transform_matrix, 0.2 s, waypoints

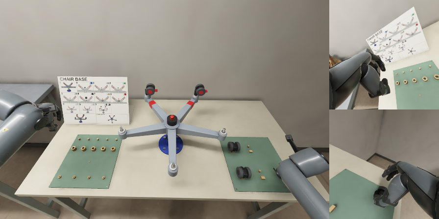R 339 -613 107, 33 -5 -94, -15 -99 0, 64, tips 17 6 124, 27 87 125, 6 87 125, -13 40 67. L 602 348 261, 1 0 -100, -98 -17 -1, 10, tips 18 -28 108, 26 -65 109, 6 -43 75, -13 -41 67. Base. Head -10 43. Camera 131 -15 716, 72 -13 -68, -17 -98 0
right matrix: 0.931 -0.147 0.335 0.339 -0.138 -0.989 -0.052 -0.613 0.339 0.002 -0.941 0.107; gripper: 0.064; thumb: 0.017 0.006 0.124; index: 0.027 0.087 0.125; middle: 0.006 0.087 0.125; ring: -0.013 0.040 0.067
left matrix: 0.174 -0.985 0.011 0.602 -0.985 -0.174 -0.002 0.348 0.004 -0.010 -1.000 0.261; gripper: 0.010; thumb: 0.018 -0.028 0.108; index: 0.026 -0.065 0.109; middle: 0.006 -0.043 0.075; ring: -0.013 -0.041 0.067
base: 0.000 0.000 0.000
head: -0.175 0.751

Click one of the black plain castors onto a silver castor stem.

right matrix: 0.927 -0.173 0.333 0.335 -0.161 -0.985 -0.064 -0.616 0.340 0.006 -0.941 0.088; thumb: 0.017 0.005 0.124
left matrix: 0.174 -0.985 0.010 0.602 -0.985 -0.174 -0.002 0.348 0.003 -0.009 -1.000 0.261; gripper: 0.011; thumb: 0.018 -0.027 0.108; ring: -0.013 -0.041 0.066
